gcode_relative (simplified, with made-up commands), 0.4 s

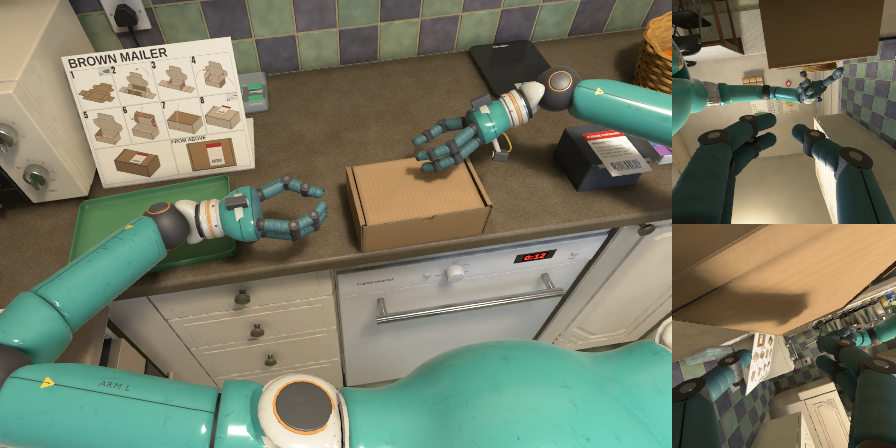R 528 -28 1064, 0 91 -41, -94 14 32, 68, tips 0 -43 145, 12 42 147, -12 42 147. L 416 177 1090, 3 -100 0, 99 3 17, 16, tips 0 17 145, 12 -16 146, -12 -15 146. Base. Camera -45 184 1617, 62 -5 -79, -14 -99 -5

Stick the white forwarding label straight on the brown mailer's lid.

T1 G91 G1 X0.2 Y-0.1 Z0.3
T2 G91 G1 X0.0 Y0.0 Z0.0 A0.0 B0.0 C0.0 S16.0
M100 (base) -6.1 4.8 -1.4
